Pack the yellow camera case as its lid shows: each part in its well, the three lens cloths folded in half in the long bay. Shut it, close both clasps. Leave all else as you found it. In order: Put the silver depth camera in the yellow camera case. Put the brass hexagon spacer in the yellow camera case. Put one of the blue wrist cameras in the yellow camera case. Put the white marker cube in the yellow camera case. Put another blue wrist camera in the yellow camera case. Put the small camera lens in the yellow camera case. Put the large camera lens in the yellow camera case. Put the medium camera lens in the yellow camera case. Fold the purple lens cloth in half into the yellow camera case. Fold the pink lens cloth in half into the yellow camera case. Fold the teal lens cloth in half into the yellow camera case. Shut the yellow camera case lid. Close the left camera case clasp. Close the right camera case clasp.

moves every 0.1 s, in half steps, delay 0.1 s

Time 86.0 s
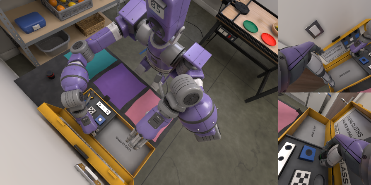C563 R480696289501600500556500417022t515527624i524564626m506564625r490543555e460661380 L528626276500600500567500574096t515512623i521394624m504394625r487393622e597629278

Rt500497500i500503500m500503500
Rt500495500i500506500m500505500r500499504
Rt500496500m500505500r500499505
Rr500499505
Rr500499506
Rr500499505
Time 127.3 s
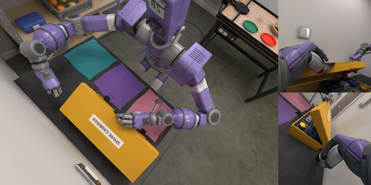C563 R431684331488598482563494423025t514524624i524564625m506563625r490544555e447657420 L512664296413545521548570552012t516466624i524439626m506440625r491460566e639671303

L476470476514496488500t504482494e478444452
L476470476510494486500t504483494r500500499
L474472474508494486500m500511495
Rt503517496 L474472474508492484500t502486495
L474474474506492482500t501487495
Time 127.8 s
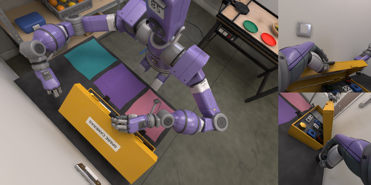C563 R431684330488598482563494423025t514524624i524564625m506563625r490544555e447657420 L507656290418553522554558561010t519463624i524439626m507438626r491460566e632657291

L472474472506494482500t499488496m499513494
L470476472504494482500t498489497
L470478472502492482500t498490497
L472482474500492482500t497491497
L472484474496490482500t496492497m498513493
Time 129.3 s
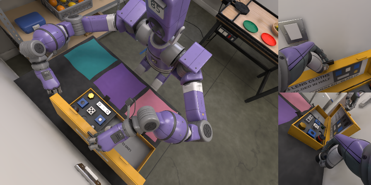C563 R430684331488598482563494423025t515524624i524564625m506563624r490544555e447657420 L488647270447584506562535570006t516463623i524439626m505444624r491460566e598646279

L486502484494496494500t495502501m501503499
L490504488494496496500t495503501m500502499
Lt495504501m500501499
hold
L500504498t495506501m500501499
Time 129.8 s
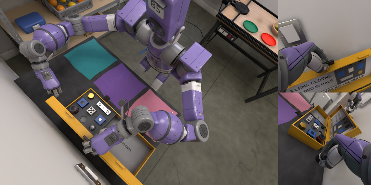C563 R431684331488598482563494423025t515524624i524564625m506563624r490544555e447657420 L485647267451587500562534570007t515463623i524439626m507442624r491460566e593644278

Lm500500499
Lt495507501
L498504496498500500500t495508501m500499500
Rt501517496m500494498 L496504494496500500500
L494506492494498500500t495509502m500499501
L492506492490498502500m500498501
L490508490488498504500t496509502
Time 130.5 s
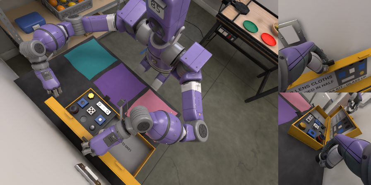C563 R431684331488598482563494423025t515524624i524564625m506563625r490544555e447657420 L484646265451587497561537570010t514465624i524439626m507441624r491460566e592644278

L492510490486498504500
L492510492486496506500t497509502
L492510492484496506500t497510502
L492510492482498508500
L494510494482498510500t498510501
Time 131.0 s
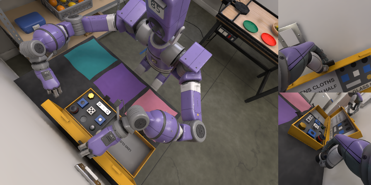C563 R431684331488598482563494423025t515524624i524564625m506563625r490544555e447657420 L481647262448584483558549565012t514466624i524439626m507439625r491460566e591647279

L494512494482498510500t498511501
L494512494484498508500
L494510496488498506500
L496508498492498504500t498511502e502506502
L498508498494498502500
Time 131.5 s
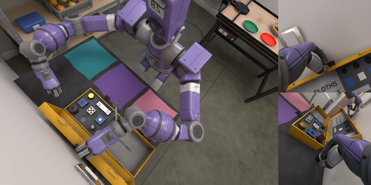C563 R431684331488598482563494423025t515524624i524564625m506563625r490544555e447657420 L479648260443577471552562559012t514466624i524439626m507439625r491460566e591651279

L498508498496498502500t498512502
Lt498511502
hold
Lt498511502
hold
R502500498 L498508500
R506498494500504500500 L498498500
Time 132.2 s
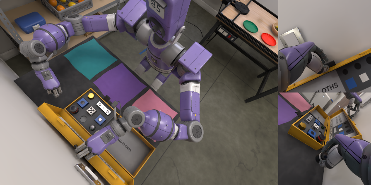C563 R431684331488598482563494423025t515524624i524564625m506563625r490544555e447657420 L479647260442575468551564558014t515467624i524439626m507439625r491460566e591651280

R514494490500506498500 L502488502
R522490486500510500500 L510476504500502496500
R530488482500512500500 L520470508498502492500t500506501
R536486480500514500500 L532470514498502488500t501498500
R536488478500516500500 L542474518498500484500t502492499
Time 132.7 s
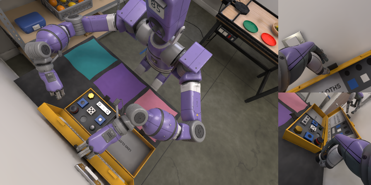C563 R436682327487598483557494418025t515524624i524564625m506563625r490544555e447657420 L482642261445578468554562557023t513477626i524439626m507439625r491460566e591648279

R534490476500514500500 L546476518500500482500t501491499
R534492474500510500500 L546478516500502480500e526462496
R534494474 L546480516500502480500t500497499
R534496472500502500500 L548482516500500482500
R532498472e500496478 L548488514504498486500
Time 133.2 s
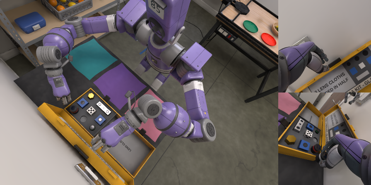C563 R446680320485598485549494413025t515524624i524564625m506563625r490544555e447657416 L496637266460586468565551556014t515468625i524439626m507439625r491460566e599638278

R532500470 L552492510506496488500
R530500470 L554496506508496488500
R532500470 L554496506510496490500
R532500470t501516496 L552498506510496490500
R532500470t501511497i498493498m501496498 L554498506510496490500
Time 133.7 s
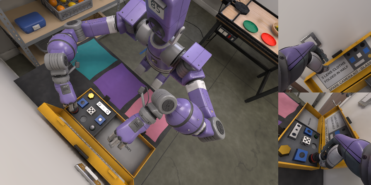C563 R455680312485598485549494413025t515524624i524564625m506563625r490544555e448658408 L510635268470592473567540562014t515468624i524439626m507439625r491460566e607635279

R532500470 L552498506508496490500
R532500472 L552496506508496492500
R532500470t501512498m500496499 L554496506510494490500
R530500472 L554496506510496490500
R528506472 L552498506508496490500e538484512
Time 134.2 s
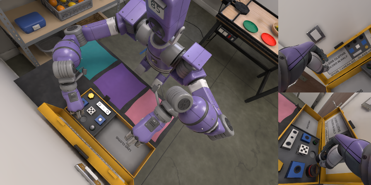C563 R463680304485598485549494413026t515524624i523564625m507564625r490544555e450658400 L525635271479596480568529568014t515468624i524439626m507439625r491460566e617632281

R526512476 L554498506508496490500e538484514
R520524482 L554498506510496490500e534492512
R512534490 L554498506510496490500
R506538494 L550496504508494492500
R502532498 L544496504506496492500
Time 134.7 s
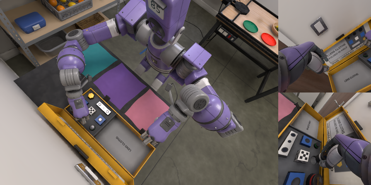C563 R468687300485598485549494413026t515524624i523564625m507564625r490544555e452662397 L540634272487598487566518572014t515468624i524439626m507439625r491460566e626630285

R502528500 L534498504506498494500
R500518500 L522498502504498496500
R500508500 L510500502
hold
hold
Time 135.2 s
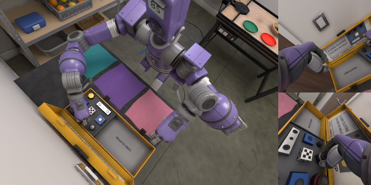C563 R468691300485598485549494413026t515524624i523564625m507564625r490544555e453664398 L545634273491599489566514574014t515468624i524439626m507439625r491460566e629630287

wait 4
R500498502
hold
hold
hold
R500502500
hold
R500504500
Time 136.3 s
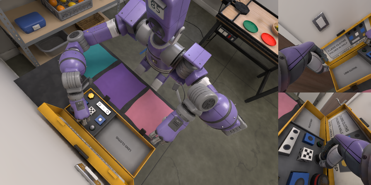C563 R468691300485598485549494413026t515524624i523564625m507564625r490544555e452664398 L545634273491599489566514574014t515468624i524439626m507439625r491460566e629630287

R500506498
R500506498
R502506500
hold
R500506500
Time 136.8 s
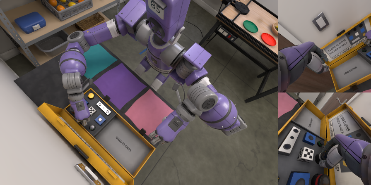C563 R468693300485598485549494413026t515524624i523564625m507564625r490544555e453664398 L545634273491599489566514574014t515468624i524439626m507439625r491460566e629630287

R500506500
R500506500
R500504500
R500506500
R500506500
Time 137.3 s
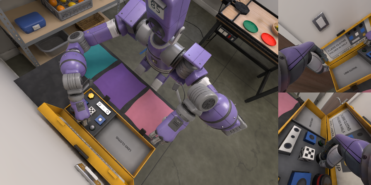C563 R468694300485598485549494413026t515524624i523564625m507564625r490544555e453665398 L545634273491599489566514574014t515468624i524439626m507439625r491460566e629630287

R500506500t502512497i499494498m499495498
R500504500
R500506500
hold
hold
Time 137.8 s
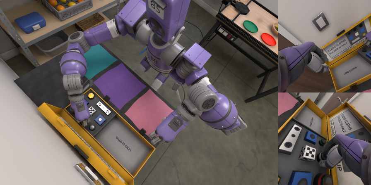C563 R468695300485598485549494413025t515524624i523565625m506563625r490544555e453666398 L545634273491599489566514574014t515468624i524439626m507439625r491460566e629630287

R500500500t502514497i499492498
Rm500494498
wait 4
Rt501510498i500495499m500496499
Rt500502500i500499500m500499500
Rt500499500i500501500m500501500
Rt500499500i499501500m500501500
Rt500498500i500502500m500502500
Rt500498500i500503500m500503500
Rt500494500i500508500m500509500r500499502
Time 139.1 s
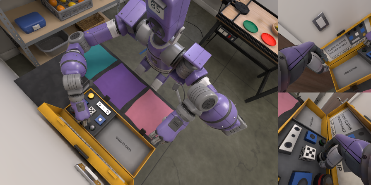C563 R468695300485598485549494413030t515521624i523567625m506565625r490544555e453666398 L545634273491599489566514574014t515468624i524439626m507439625r491460566e629630287

Rt500496500m500509500r500499505
Rt500499500r500499505
Ri500502500r500499505
Rr500499505
Rr500499504
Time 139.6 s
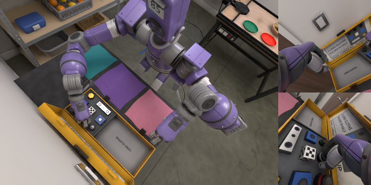C563 R468695300485598485549494413041t515518624i523574625m506575625r490542562e453666398 L545634273491599489566514574014t515468624i524439626m507439625r491460566e629630287

Rm501500500r500499503
Rr500499502
hold
R500498500 L500502500
R500488500 L496506502
R500474500 L492512504t500504500i500496500m500496500
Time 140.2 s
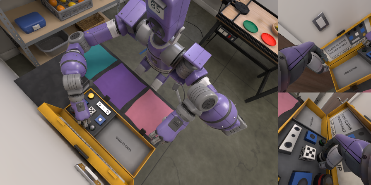C563 R468695300485598485549494413041t515519624i523575625m507575625r490540566e453665398 L545634273491599489566514574014t515468624i524439626m507439625r491460566e629630287

R500460500 L488518506t500509500i500491500m500490500
R502454502500504498500 L484522508t500510500i500490500m500489500
R502456504500508496500 L482526510
R500466508500512494500 L482528510
R500476512500518492500 L482530508
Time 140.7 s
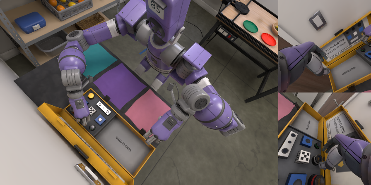C563 R468685300486598485546493411041t515519624i523575625m507575625r490540566e452662397 L542639275491599489566514574033t515477624i524429626m507429625r491460566e628631286

R500482516502520492500 L480530508
R500486516502522492500 L480526510
R500488516500522490500 L480526512
R502488516500522490500 L478526512
R502488516502524490500 L478524512
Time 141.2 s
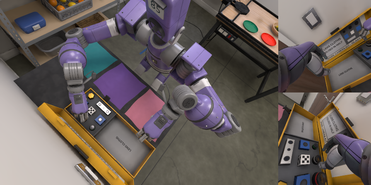C563 R468680305492599488527491404041t515519624i523575625m507575625r490540566e450661401 L536647278491599489566514574035t514478624i524428626m507428625r491460566e623634284

R502488516502524490500t501506500i500498500m500497500r500500499 L476522514
R502488516502522490500t500503500r500500501 L476520514502500498500
R502488516502522492500t501506499i500497500m500497499r500500499 L476520514
R500488516500522492500t500499500i500499500m500499500r500500501 L474520514
R500488516500522494500 L474520514
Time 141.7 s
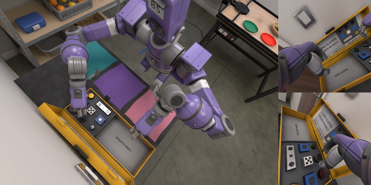C563 R469677309498600491505491401033t515524624i523572625m507572625r490540566e450661404 L529653281492599490566513574035t515478624i524428626m507428625r491460566e616636281

R500492518500524496500 L476520514
R502494518500524498500m500501500 L476520514
R504494518500524498500 L474520514e474502494
R502494518500524500500 L474520514
R502496520500524500500 L474518514502500500500
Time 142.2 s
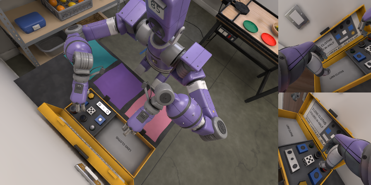C563 R469674314499600490482490402036t515521624i523572625m507573625r490540567e449660406 L522659285492599490566513574035t515478624i524428626m507428625r491460566e608638279

R502498520500524500500 L476520514
R502496520500524500500e496492502 L476520514
R502496518500524500500 L476520514
R502494518500524500500 L474520514500500498500
R502496518500524500500 L474520514
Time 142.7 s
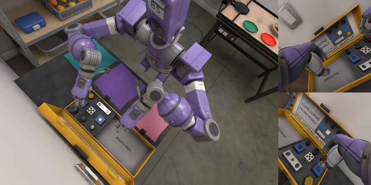C563 R470674319497599490463490408036t515521624i523572625m507573625r490540567e449660407 L516663289492599491566512574035t515478624i524428626m507428625r491460566e602640278

R502496520500524500500 L474520514
R502496520502524502500 L476520514
R502496518502524502500 L476520514
R502496516500522500500 L476520514502500500500
R502496516500520500500 L478516512
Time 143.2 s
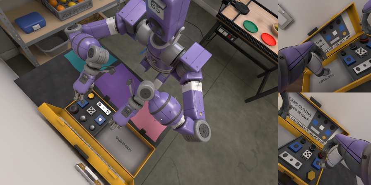C563 R470672324494599492441490420036t515521624i523572625m507573625r490540567e449660405 L509669293493599491566511574035t515478624i524428626m507428625r491460566e592644278

R502496512500516500500e498490496 L484512510
R500498508500510500500e496486500 L490508506
Re496492504
hold
hold
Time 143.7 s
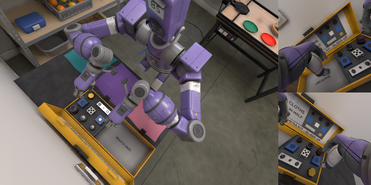C563 R470672327493599492433490426036t515521624i523572625m507573625r490540567e449658404 L506672294493599492566511574035t515478624i524428626m507428625r491460566e589645279

hold
B499500500
B491498500
B479495500
B466491500
B455488500
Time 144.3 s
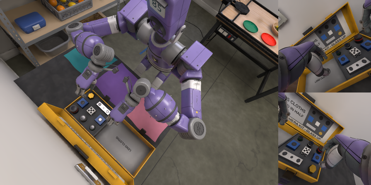C563 R474672333494600492433490426036t515521624i523572625m507573625r490540567e452658411 L509672301493599493566510574035t515478624i524428626m507428625r491460566e593645286

B446486500
B441485499
B438484499
R502498502 B440485500
B444486500
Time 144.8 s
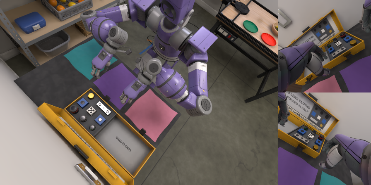C563 R487672360493599492433490426036t515521624i523572625m507573625r490540567e464658434 L523671327493599492566511574035t515478624i524428626m507428625r491460566e604645308

B451488500
B460490500
B473493500
B485496500
hold
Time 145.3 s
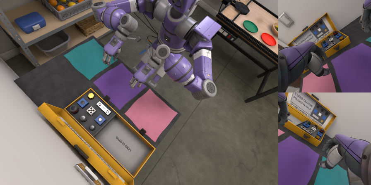C563 R498671380493599492433489426036t515521624i523572625m507573625r490540567e476658457 L534671348493599492566511574035t515478624i524428626m507428625r491460566e617645331

hold
hold
hold
hold
hold
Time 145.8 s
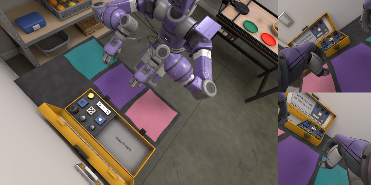C563 R498672379493599492433490426036t515521624i523572625m507573625r490540567e476658457 L533672347493599492566511574035t515478624i524428626m507428625r491460566e616645331

hold
R500508500 L500508500
R500518500 L500518500
R500532500502502498500 L498532498502502498500
R500542502504502498500 L498542498504504496500
R500548502504502498500 L498550498
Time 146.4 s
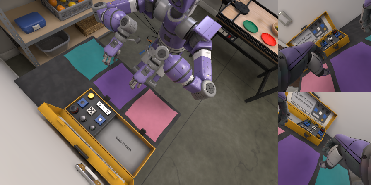C563 R498677379494600493433491427036t515521624i523572625m507573625r490540567e477661458 L533676347494600493567509574035t515478624i524428626m507428625r491460566e617648331

R500552500502504496500 L498552498502502498500
R500552500502504496500 L498552498504502498500
R500552500504502498500 L496552498504502496500
R500552502504502498500 L496552498502502496500e506516502
R502552502502502498500 L498552498502504498500
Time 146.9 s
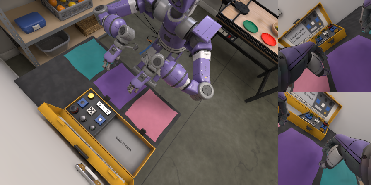C563 R498690380496600497431495428036t515521624i523572625m507573625r490540567e479667461 L532690347497600496569505572035t515478624i524428626m507428625r491460566e619654333

R502552502502502498500e506516512 L498550498502502498500
R500550500 L500550498502502498500
R498548500 L498550498
R500546500 L500548500
R500534500 L500534500
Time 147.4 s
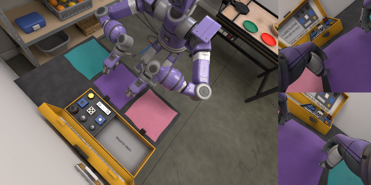C563 R498704380498600498430497429036t515521624i523572625m507573625r490540567e481672464 L532704346498600498570503571035t515478624i524428626m507428625r491460566e620660334

R500526500 L500524500
R500512500 L500512500
hold
hold
hold
R500502500 L500500500
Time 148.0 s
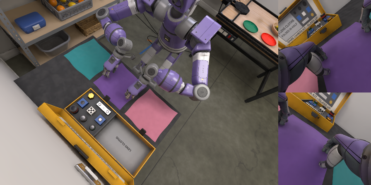C563 R498708380498600498430497429036t515521624i523572625m507573625r490540567e482674465 L532708346498600498570503571035t515478624i524428626m507428625r491460566e621662335

R500504500 L500504500
R500506500 L500506500
R500506500 L500506500
R500508500 L500506500
R500508500 L500508500
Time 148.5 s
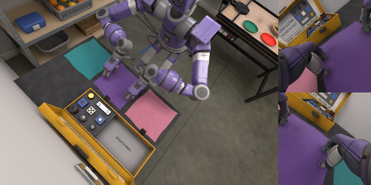C563 R498710380498600498430497429036t515521624i523572625m507573625r490540567e482674466 L532710346498600498570503571035t514478624i524428626m507428625r491460566e621662335

R500508500502502498500 L500508500
L500510500t501501500
R500508500500500500500 L500508500
R500506500
hold
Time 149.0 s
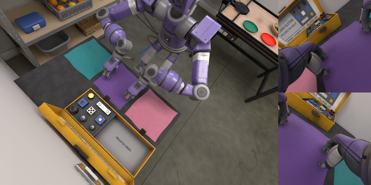C563 R498710380498600498430497429036t515522624i523572625m507573625r490540567e482674465 L532710346498600498570503571035t514478624i524428626m507428625r491460566e621663335

Lt502501501
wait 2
L500506500502500500500t502502501
R500508500502500498500t501499501 L500508498502500498500
R498506498504500496500 L500506498504500496500t503502500
R498506498504500496500 L500508500504500496500
R500506500504500498500 Lt502502500
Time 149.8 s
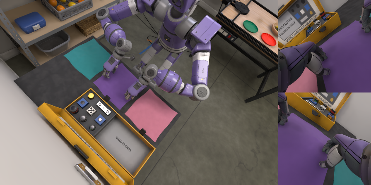C563 R498710380500600500430500429036t515522625i523572625m507573625r490540567e482674465 L532710346500600500570500571036t515478625i524428626m507428625r491460566e620662335

Rt501499500 L500506502502500498500i500499500
hold
R500508500t501498500m499499500 Lm500500501
Lt499500500
hold
Rm500500501
Ri501501501 Lt499499500
Li500499500
L500508502
L500508502500500500500m499499501
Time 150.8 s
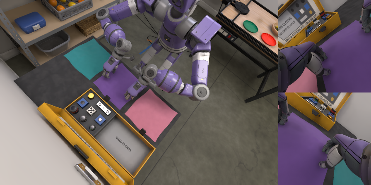C563 R498710380500600501430500429036t515521625i524571626m506572625r490540567e482674464 L532710346500600501570499571036t515479625i524428625m506428625r491460566e620662335

Rt500503500i500498500m500498500r500500499 Lt500496499i500501500m500501500
Rt500509498i500495499m500496499r500500498 Lt501488498i500505500m500505499r499500498
Rt501514497i499493498m500493498r500500497 L502510500t502481496i499508499m500508498r499500497
Ri499493498r500500497 Lt501482495i499509498m500509497
Rt501514497i499490498m500493498r500500497 Lt501482494i499513497m500510497r500500497
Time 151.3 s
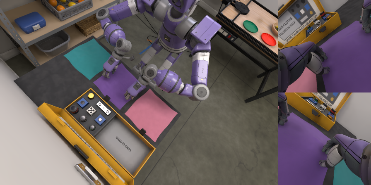C563 R498710380500600500429500429026t515528623i524570625m506569625r490540565e482674464 L532710346499600500570501571023t516469623i524430625m506432624r490460564e620662335

R504508502t501512497i499489498m500494498r500500497 Lt499512503i500502500m500497502r500500503
Rt499492503i500503501m500502502r500500503 Lt499513505i500498501m500495503
Rt499495502i500500501m500501501 Lt499507503i500500501m500498501r500500502
Rt500503500i500496500m500497500r500500501 Lt499503502i500502501m500501501r500500501
R502510502t499496501i501498501m500499501r500500502
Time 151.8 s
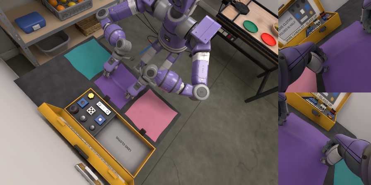C563 R498710380500600500429500429016t516534623i523566625m506564624r490540565e482674464 L532710346499600500570501571018t515467623i523433625m506435624r490460565e621662335

R502510502t500501500i500498500m500499500r500500501 Lt500496499i500502499m500501500
Rt499492502i500498500m500502501 L502512502t501484495i499508498m500506498r500500498
Rt500500501m500499500 L502510502t502476491i499512497m500511496r500500497
R502508502t501510497i499494498m500495498r500500498 Lt503476490i498515496m499512495
Rt502520493i499489497m499490497r500500497 Lt502486494r500500497
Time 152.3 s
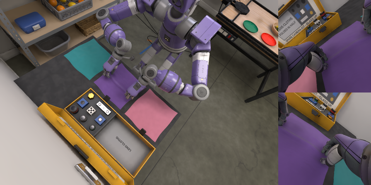C563 R498710380500600500429500429015t515533624i523565625m506562625r490540566e482674465 L532710346499600500570501571001t516454620i523436625m506442623r490460564e620662335

Rt502521491i499487496m499490496 Lt500496499i499508498m500504499r500500497
R504508502t502518491i498486495m499491496r500500497 L504510504t500496499i499509497
R500500500500500500500t498486506i501505502m501505504r500500503 L500500500500500500500t498518507i501496501m501495504r500500505
Rt499492504i500500501m501503502r500500502 Lt498510505i500501500m500497502r500500505
Rt500504499i499494498m500497499r500501500 Lt499500501i499505499m500502500r500499501
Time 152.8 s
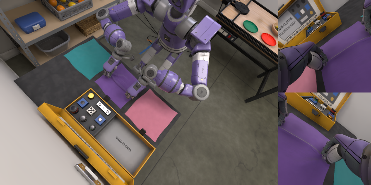C563 R498710380500600500429500429000t517546621i523559624m506555623r490540564e482674465 L532710346499600500570501571000t517453621i523439624m506445623r490460563e620663335

Rt503522489i498487495m499488494r500500497 Lt502483493i499510497m500508496r500500497
Rr500500497 Li499509497r500500497
Rt502515492i499491497r500500497 Lr500500497
Rt501508497i499494498m500496499r500500497 Lt498514504i500498502m500495503r500500504
Rt501506498m500498500
